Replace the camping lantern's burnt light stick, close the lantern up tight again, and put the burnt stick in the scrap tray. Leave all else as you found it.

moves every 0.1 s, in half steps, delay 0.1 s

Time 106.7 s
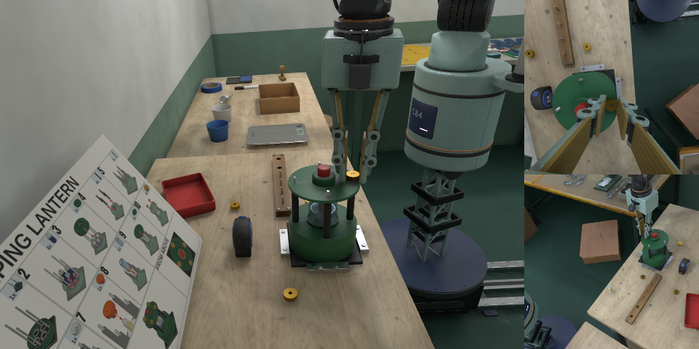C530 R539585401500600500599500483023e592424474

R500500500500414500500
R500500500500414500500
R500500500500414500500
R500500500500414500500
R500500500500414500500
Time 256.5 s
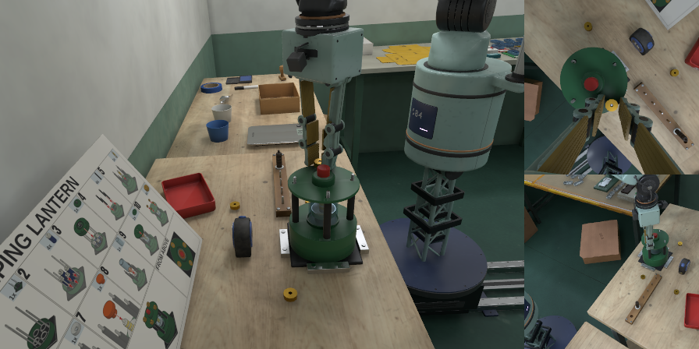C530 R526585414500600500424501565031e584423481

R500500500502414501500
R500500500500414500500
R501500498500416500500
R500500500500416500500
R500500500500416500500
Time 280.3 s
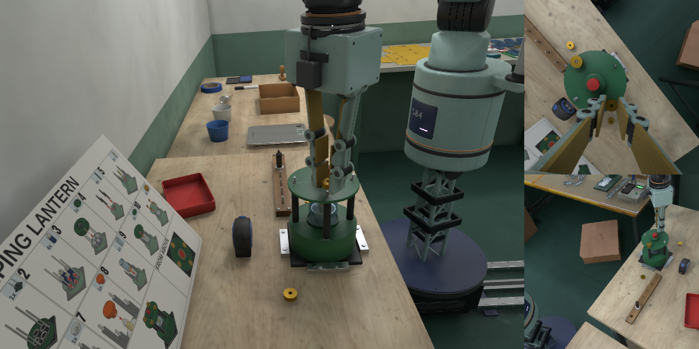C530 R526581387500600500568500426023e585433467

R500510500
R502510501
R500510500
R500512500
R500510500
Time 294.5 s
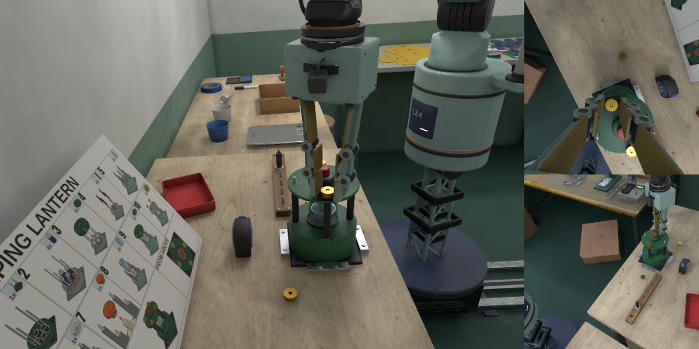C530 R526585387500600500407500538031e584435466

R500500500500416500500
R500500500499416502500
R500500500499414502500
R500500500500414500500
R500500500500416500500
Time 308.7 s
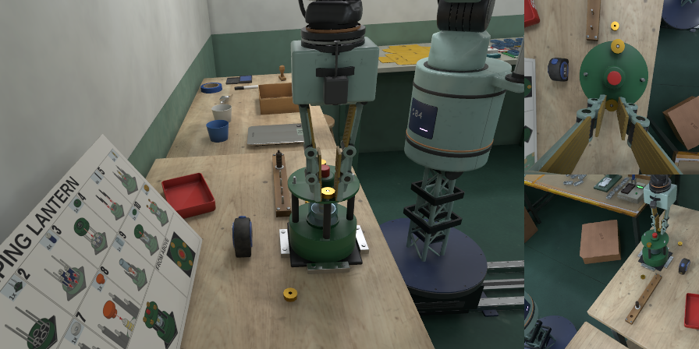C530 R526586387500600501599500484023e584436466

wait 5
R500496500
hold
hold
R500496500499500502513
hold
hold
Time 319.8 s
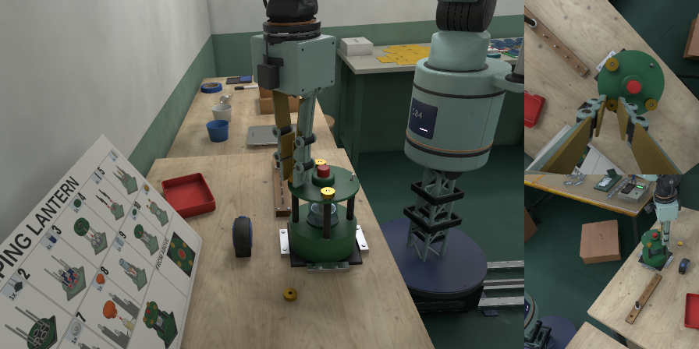C530 R512585400500600500559500420023e577434474

R500502500500586500500
R500502500500586500500
R500502500500586500500
R500502500500588500500
R500502500500586500500
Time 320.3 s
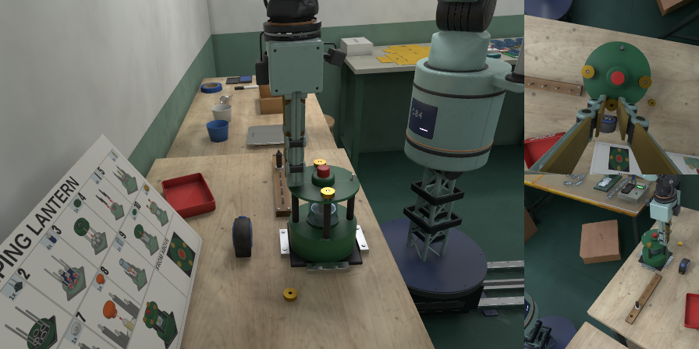C530 R512585400500600500496500400023e577434474

R500502500500586500500
R500502500500586500500
R500502500500586500500
R500502500498586499500
R500502500498586499500
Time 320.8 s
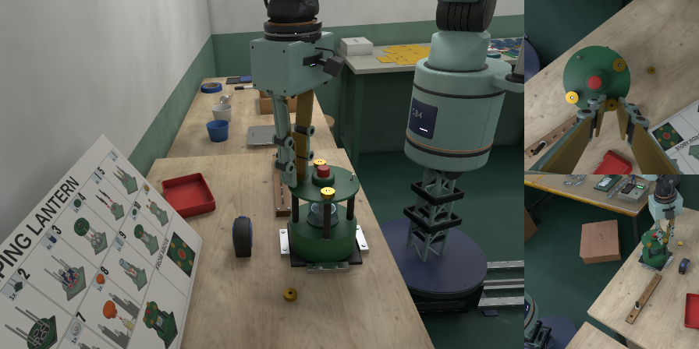C530 R512585401499600500427500432023e577434474

R500502500500586500500
R501502498501586498500
R501502498500588500500
R500502500500588500500
R500502500500586500500
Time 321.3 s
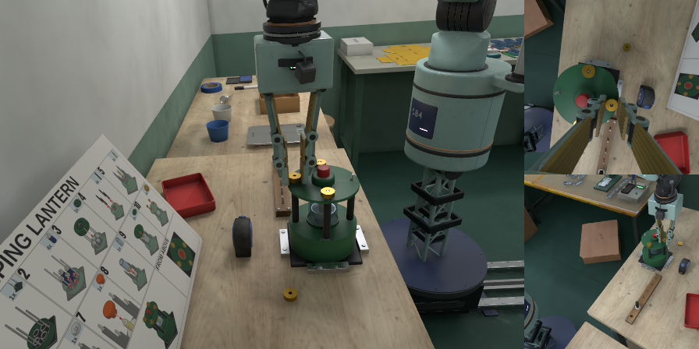C530 R512585401500600500401500510024e577434474

R498502499498586499500
R500502500498586499500
R498502499500586500500
R498502499500586500500
R498502499500586500500
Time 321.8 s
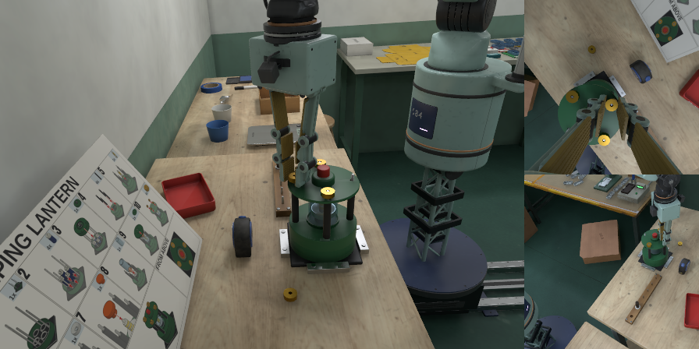C530 R512585401500600500436500577024e577434474

R498502499498586499500
R500502500500586500500
R500502500500586500500
R500502500500586500500
R498502499500586500500
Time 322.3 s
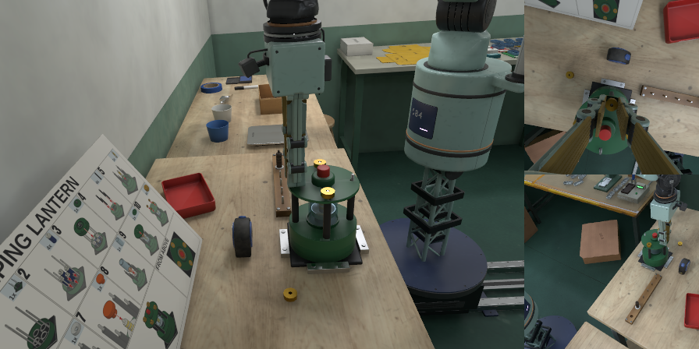C530 R512585400500600500500500600023e577434474

R500502500500586500500
R500502500500586500500
R500502500500586500500
R500502500500586500500
R499502502500578500507
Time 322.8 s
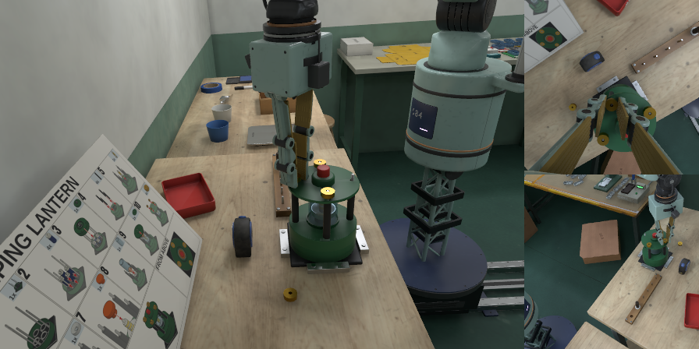C530 R512585400500600500575500566023e577434473

R499502502500548500500
R500502500500518500500
hold
R501498498499492502500
R500500500500462500500
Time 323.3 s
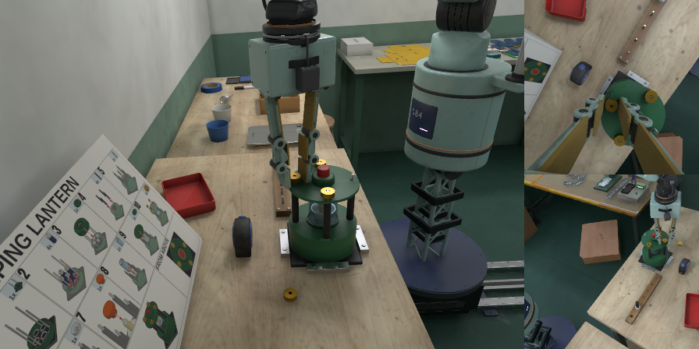C530 R512585400500600500591500541031e576434473

R500498500500432500500
R498500499500416500500
R500500500500414500500
R500500500500414500500
R500500500500414500500
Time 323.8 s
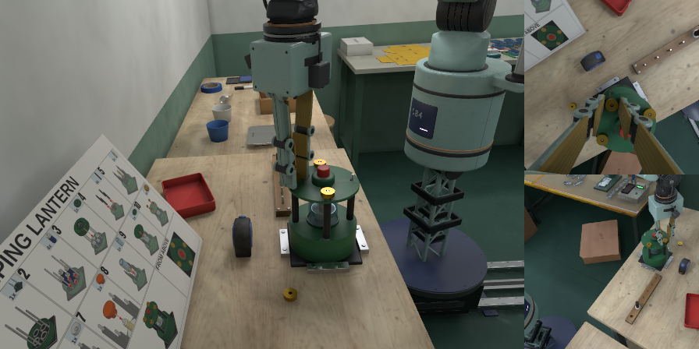C530 R512585400500600500556500583031e577434473

R499500502500416500500
R499500502500416500500
R500500500500416500500
R500498500500414500500
R500500500500414500500
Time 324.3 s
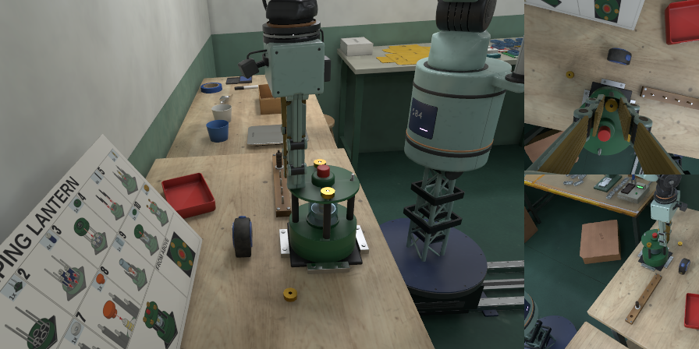C530 R512585400500600500476500597031e577434474

R500500500500414500500
R500500500500416500500
R500498500500416500500
R500500500500416500500
R500502500500414500500
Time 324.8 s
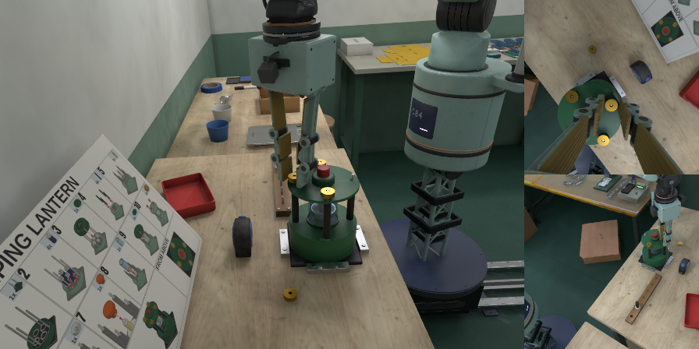C530 R512585401500600500415500553031e577434474

R500500500500414500500
R500500500500414500500
R500500500500416500500
R500500500500416500500
R500500500500416500500
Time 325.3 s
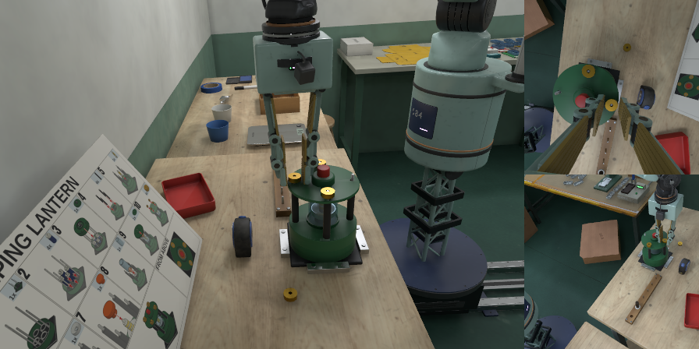C530 R512585401500600500402500479031e576434474

R500500500499414502500
R500500500499414502500
R501500498500416500500
R500500500500416500500
R500500500500416500500
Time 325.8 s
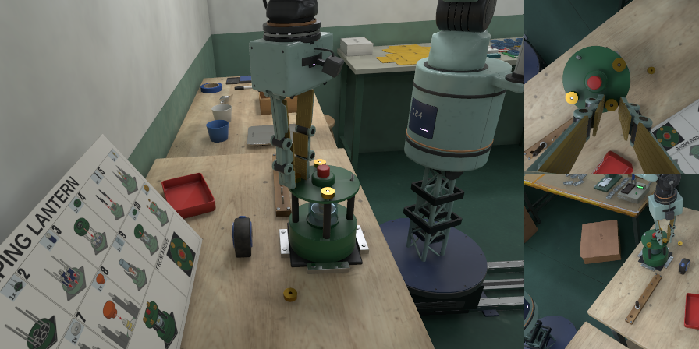C530 R512585400500600500438500422031e577434474

R500498500500416500500
R500500500500414500500
R500500500500414500500
R500500500500414500500
R500500500500428500469
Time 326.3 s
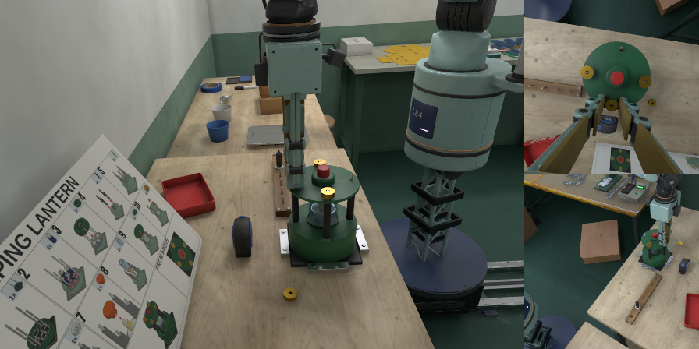C530 R512585400500600500517500401031e577434474

R500500500500460500500
R500500500500488500500
hold
hold
hold
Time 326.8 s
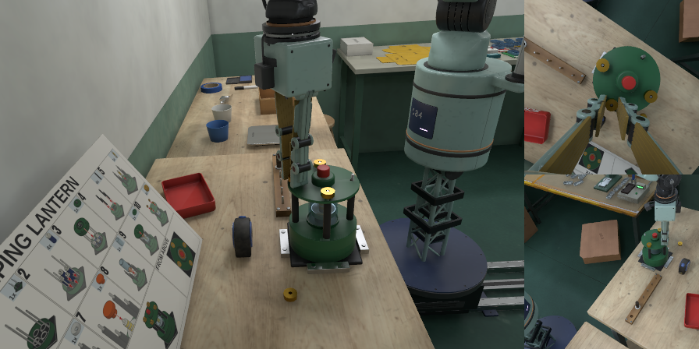C530 R512585400500600500542500409023e577434474

hold
hold
R500500500500534500500
R500500500500568500500
R500500500500586500500
R500500500500586500500
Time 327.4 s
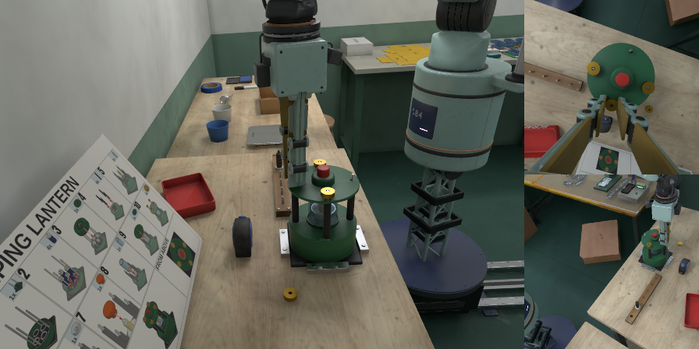C530 R512585400500600500512500401023e577434474

R500500500500586500500
R500500500500586500500
R500500500500586500500
R500500500500586500500
R500500500500586500500
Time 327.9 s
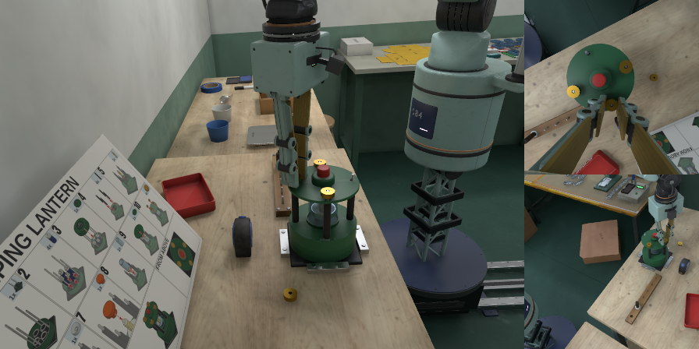C530 R512585401500600500439500421023e577434474

R500500500500586500500
R500500500500586500500
R500500500500586500500
R500500500500586500500
R500500500500586500500
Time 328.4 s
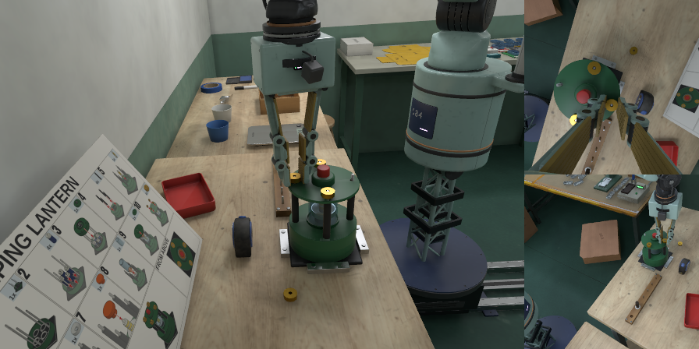C530 R512585401500600500400500494023e577434474

R500500500500586500500
R500500500500586500500
R500500500500586500500
R500500500500588500500
R500500500500586500500
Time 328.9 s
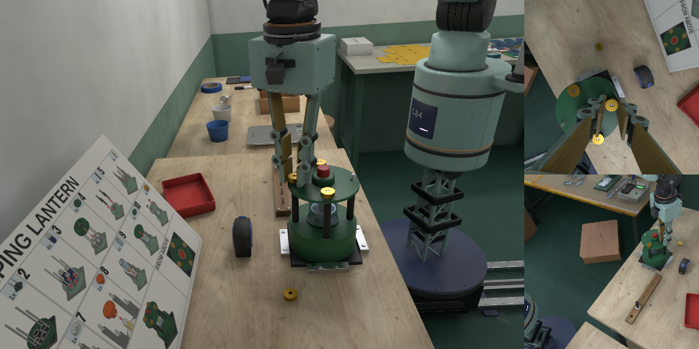C530 R512585401500600500424500565023e577434474

R500500500500586500500
R500500500500586500500
R500500500500586500500
R500500500500586500500
R500500500500586500500
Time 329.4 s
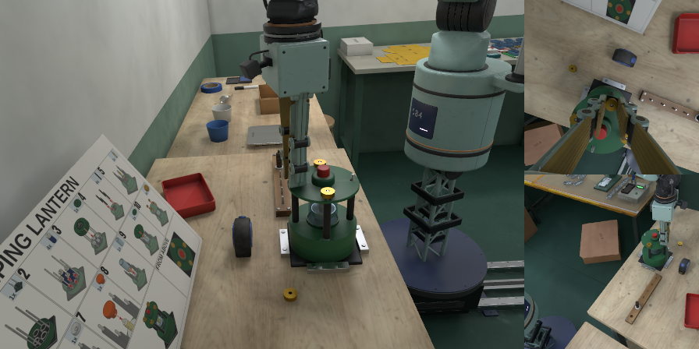C530 R512585400500600500492500600023e577434474

R500500500500586500500
R500500500500586500500
R500500500500586500500
R500500500500586500500
R500500500500586500500
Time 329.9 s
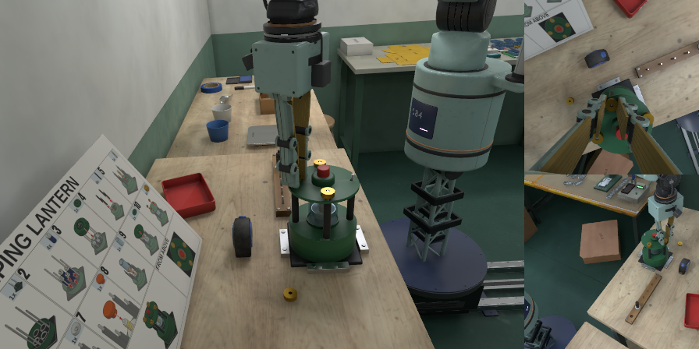C530 R512585400500600500558500582023e577434474

R500500500500586500500
R500500500500586500500
R500500500500578500510
R500500500500548500508
R500500500500518500500
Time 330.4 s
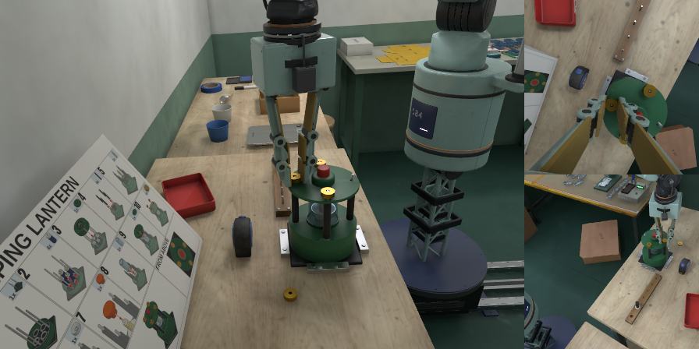C530 R512585400500600500598500521027e577434473

hold
R500500500500492500500
R500500500500462500500
R500500500500432500500
R500500500500416500500
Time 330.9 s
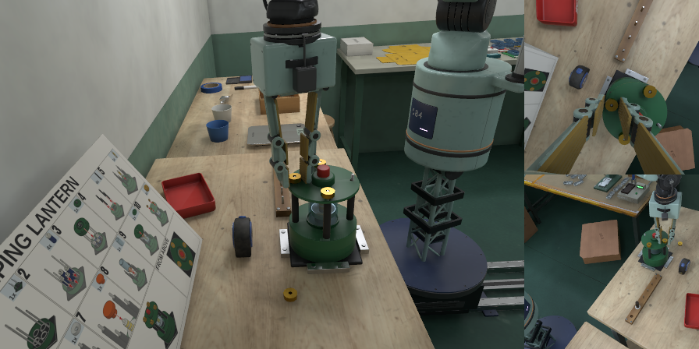C530 R512585400500600500593500536031e577434474

R500500500500414500500
R500500500500414500500
R500500500500416500500
R500500500500416500500
R500500500500414500500
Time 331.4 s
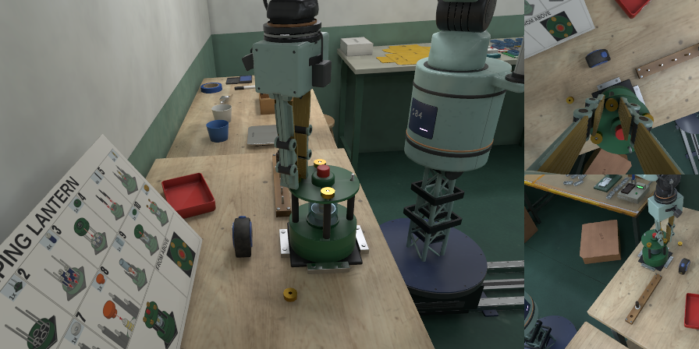C530 R512585400500600500543500590031e577434474

R500500500500414500500
R500500500500416500500
R500500500500416500500
R500500500500414500500
R500500500500414500500
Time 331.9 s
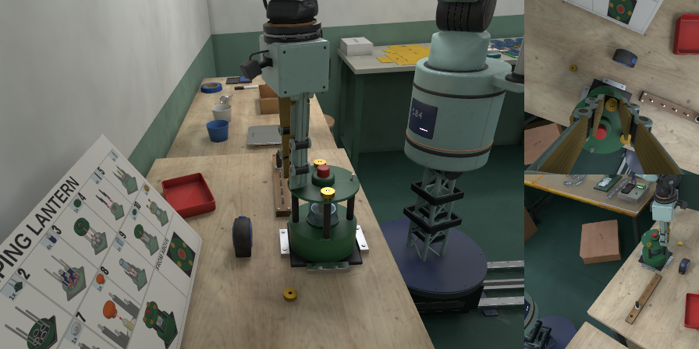C530 R512585400500600500461500592031e577434474

R500500500500416500500
R500500500500416500500
R500500500502416501500
R500500500502414501500
R500500500500414500500
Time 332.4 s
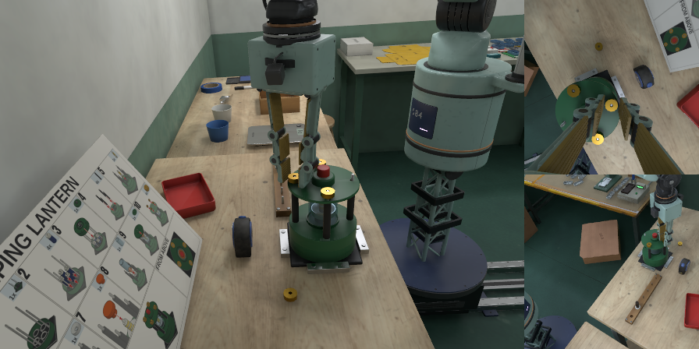C530 R512585400500600500411500546031e577434474

R500500500500416500500
R500500500500416500500
R500500500500416500500
R500500500500414500500
R500500500500414500500
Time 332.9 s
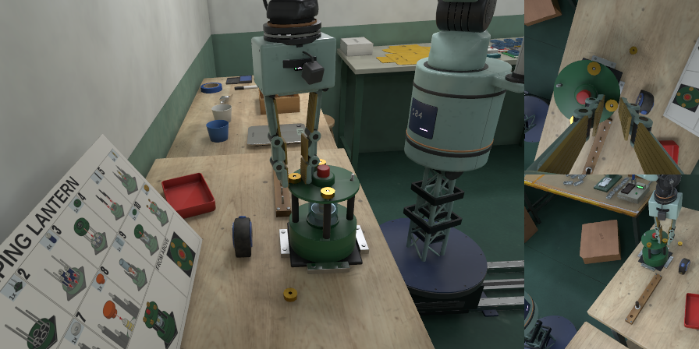C530 R512585401500600500404500472031e577434474

R500500500500414500500
R500500500500416500500
R500500500500416500500
R500500500500416500500
R500500500500414500500
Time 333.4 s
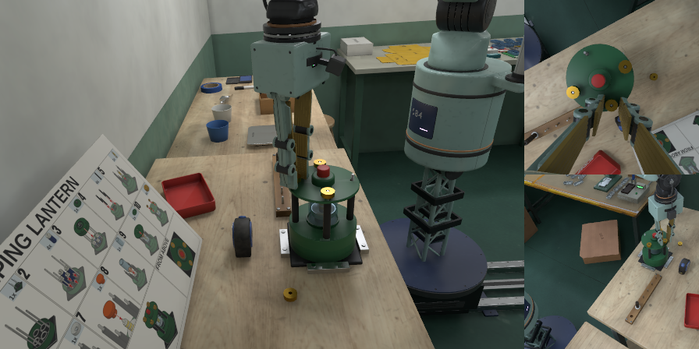C530 R512585400500600500457500410031e577434474

R500500500500414500500
R500500500500416500500
R500500500500428500469
R500500500500460500500
R500500500500486500500
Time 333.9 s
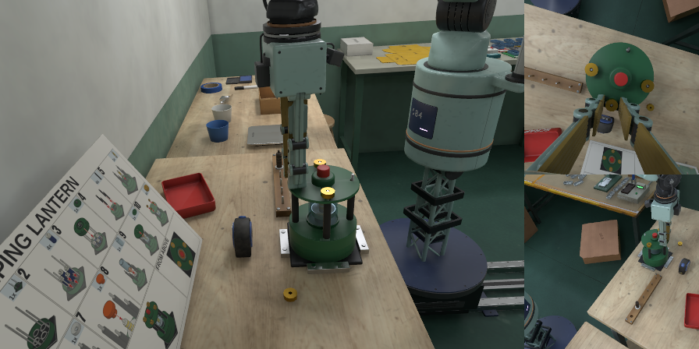C530 R512585400500600500520500402027e577434474

hold
hold
R500500500500502500500
hold
hold
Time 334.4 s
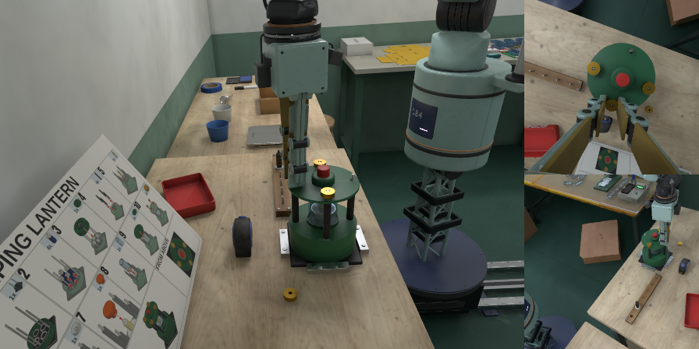C530 R512585400500600500520500402023e577434474

R500500500500534500500
R500500500500570500500
R500500500500586500500
R500500500500586500500
R500500500500586500500
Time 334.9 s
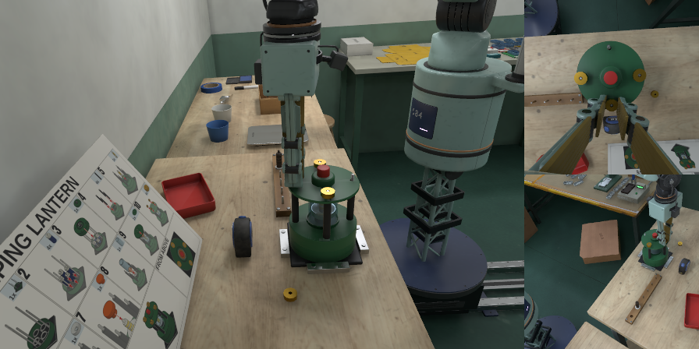C530 R512585400500600500466500406023e577434474

R500500500500586500500
R500500500500586500500
R500500500500586500500
R500500500500586500500
R500500500500586500500
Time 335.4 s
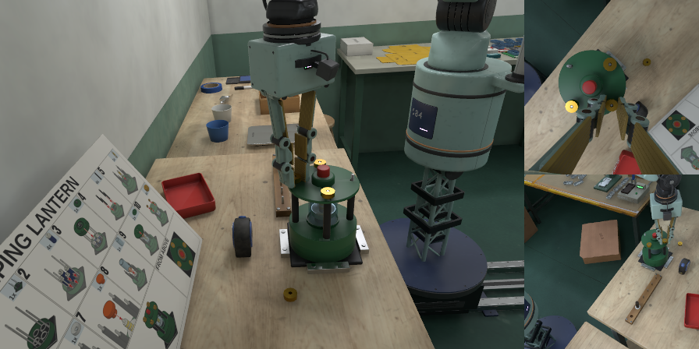C530 R512585400500600500414500449023e577434473

R500500500500586500500
R500500500500586500500
R500500500500586500500
R500500500500586500500
R500500500500586500500
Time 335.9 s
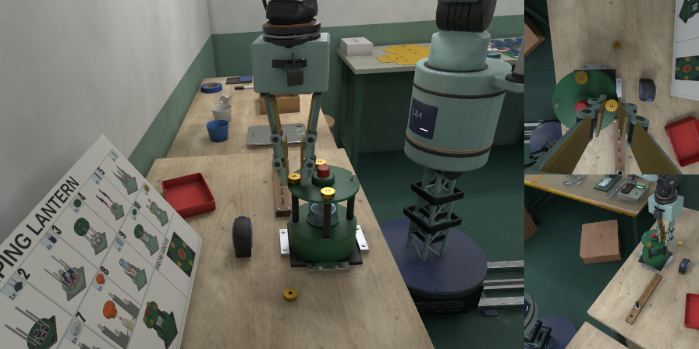C530 R512585400500600500403500524023e577434474

R500500500500586500500
R500500500500586500500
R500500500500586500500
R500500500500586500500
R500500500500586500500
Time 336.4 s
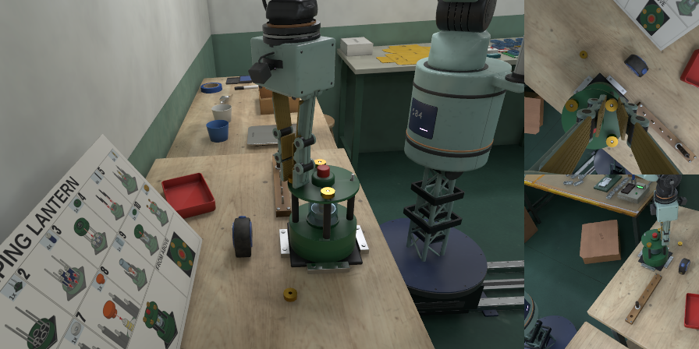C530 R512585400500600500447500585023e576434474

R500500500500586500500
R500500500500586500500
R500500500500586500500
R500500500500586500500
R500500500500586500500
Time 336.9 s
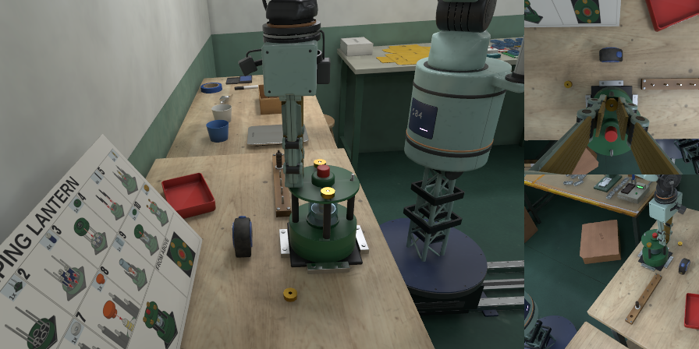C530 R512585400500600500522500598023e577434474

R500500500500586500500
R500500500500586500500
R500500500500586500500
R500500500500586500500
R500500500500586500500
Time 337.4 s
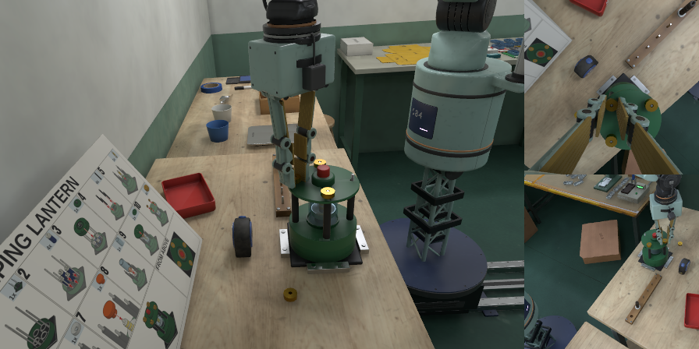C530 R512585400500600500588500548023e577434474

R500500500500586500500
R500500500500578500510
R500500500500550500508
hold
hold
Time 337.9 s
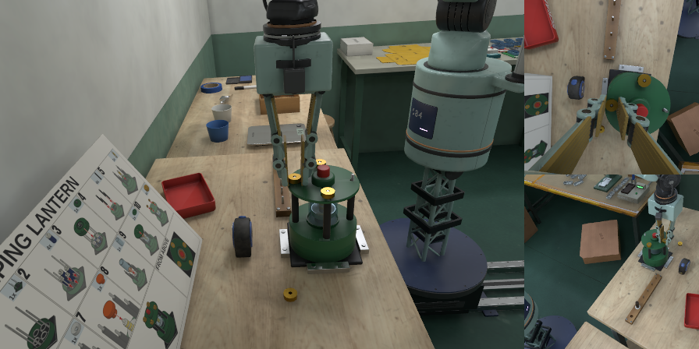C530 R512585400500600500600500497028e577434474

R500500500500490500500
R500500500500462500500
R500500500500430500500
R500500500500414500500
R500500500500412500500
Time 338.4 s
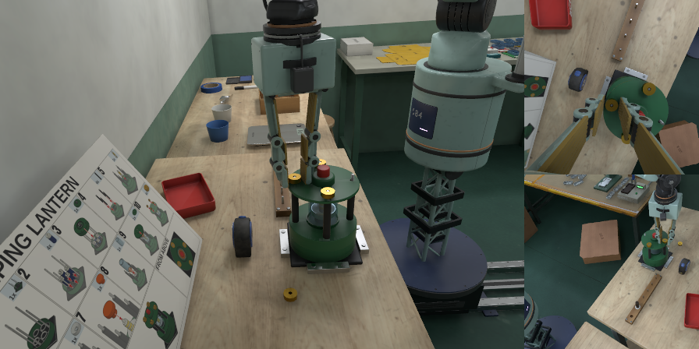C530 R512585400500600500593500537031e577434474

R500500500500414500500
R500500500500414500500
R500500500500414500500
R500500500500414500500
R500500500500414500500
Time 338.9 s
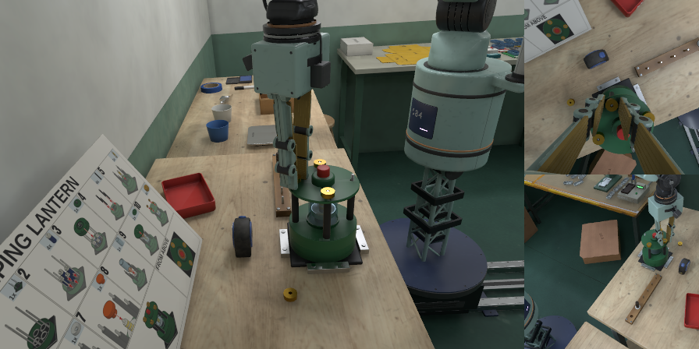C530 R512585400500600500547500588031e577434474

R500500500500414500500
R500500500500412500500
R500500500500412500500
R500500500500414500500
R500500500502414501500
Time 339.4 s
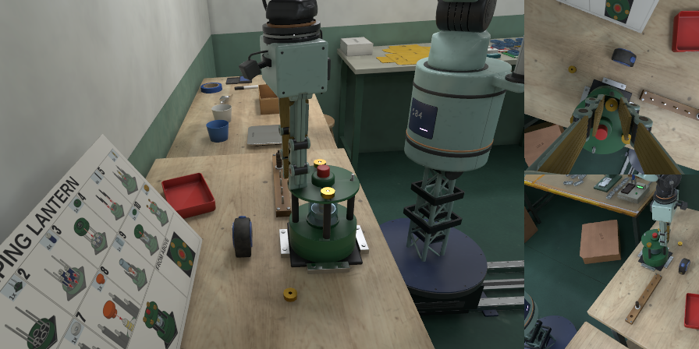C530 R512585400500600500471500596031e576434474

R500500500502414501500
R500500500500414500500
R500502500500414500500
R500500500500412500500
R501500498500412500500
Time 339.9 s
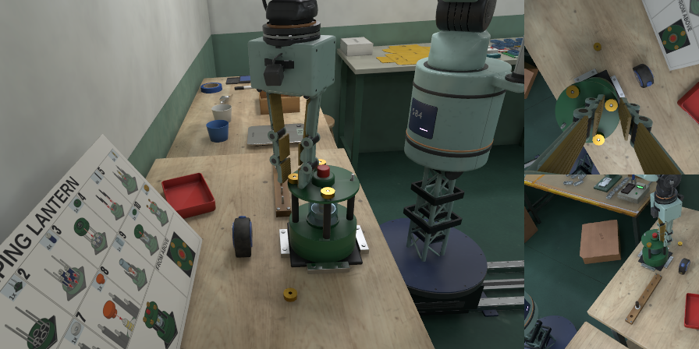C530 R512585400500600500409500541031e577434473

R500500500500414500500
R499500502500414500500
R500500500500414500500
R500500500500414500500
R500500500500414500500
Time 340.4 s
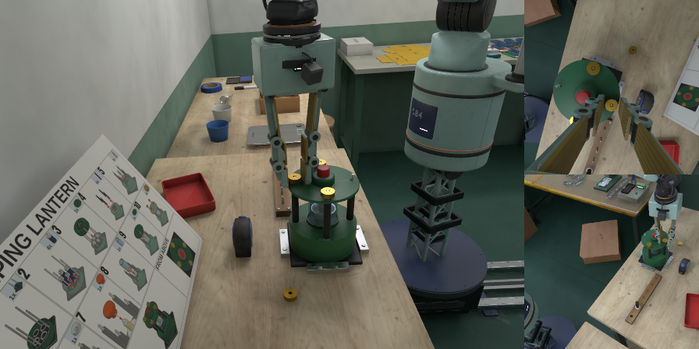C530 R512585400500600500404500473031e577434473

R500500500500414500500
R500500500500414500500
R500500500500412500500
R500500500500412500500
R500500500500414500500
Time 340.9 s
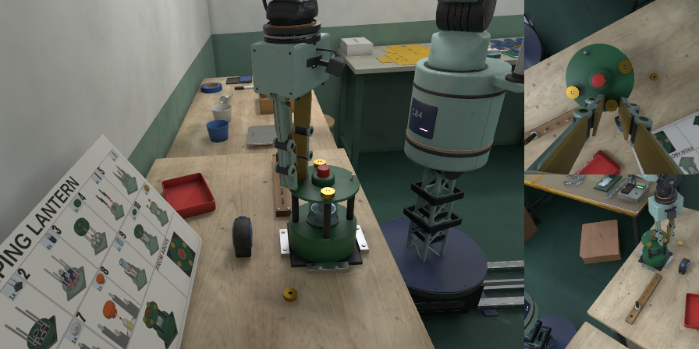C530 R512585400500600500451500413031e577434473

R500500500500414500500
R500500500500414500500
R500500500500414500500
R500500500500414500500
R500500500500432500500
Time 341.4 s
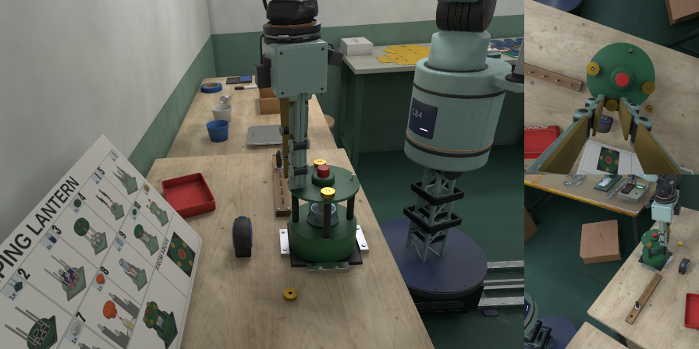C530 R512585400500600500533500406031e577434473

R500500500500464500500
hold
hold
R500500500500492500500
R500500500500482500469
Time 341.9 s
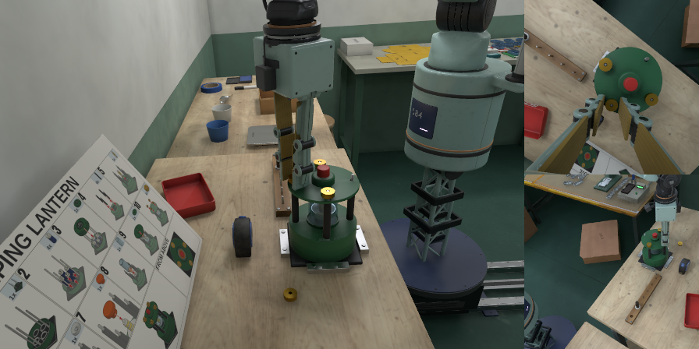C530 R512585400500600500550500413031e577434473

R500500500500486500500
R500500500500494500500
hold
R500500500500506500500
R500500500500534500500
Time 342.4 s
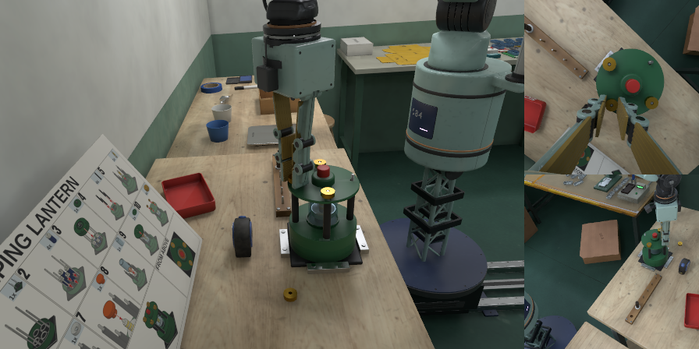C530 R512585400500600500555500416023e577434473

R500500500500566500500
R500500500500582500500
R500500500500586500500
R500500500500584500500
R500500500500584500500
